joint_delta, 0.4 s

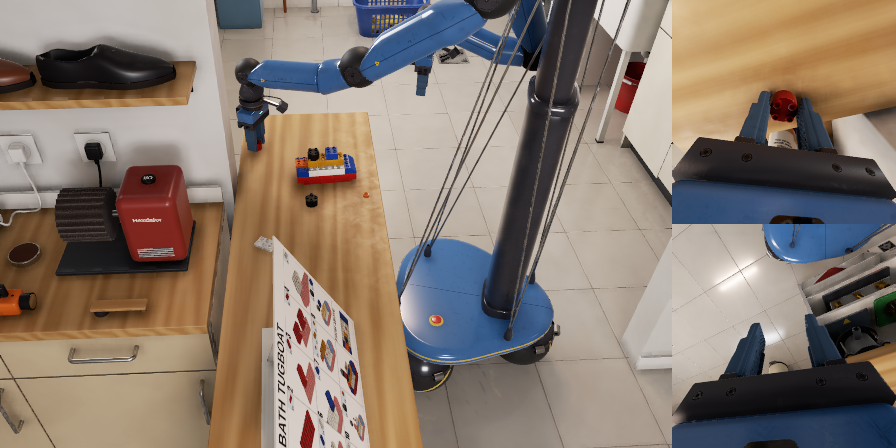R joints 1 -31 141 0 -110 -1, 237 -218 68, 0 0 -100, 0 100 0, 50. L joints -9 45 38 0 -83 -1, 668 122 19, 0 0 -100, 18 98 0, 34. Torso joints 743. Base. Camera 100 1519 1034, 17 -73 -67, -97 -23 0

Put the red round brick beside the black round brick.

L500497512500491500467 B500500500
